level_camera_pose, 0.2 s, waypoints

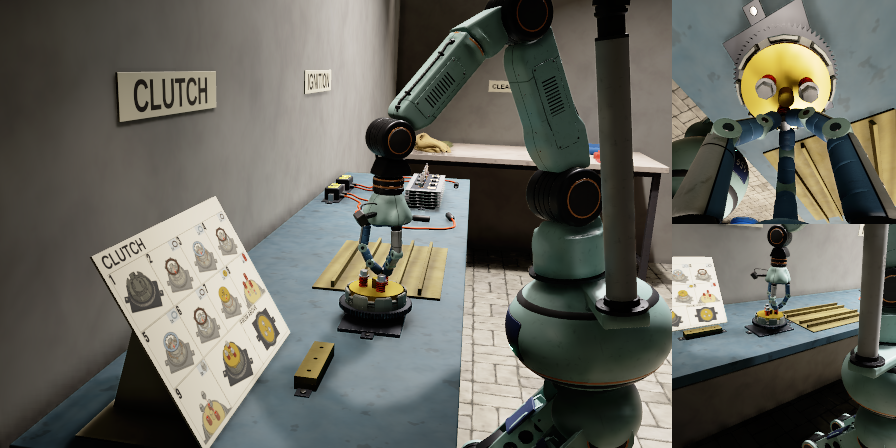R 105 382 1221, 0 100 1, -39 -1 92, 8, tips 0 -12 146, 12 3 146, -9 9 146. Base. Camera 476, 1 24 97, 100 -3 0
R526595555500600501461499592008t500500500i500500500m500500500 B500500500

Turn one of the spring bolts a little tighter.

R526596555500600501462499593038t501530479i458488463m531469464
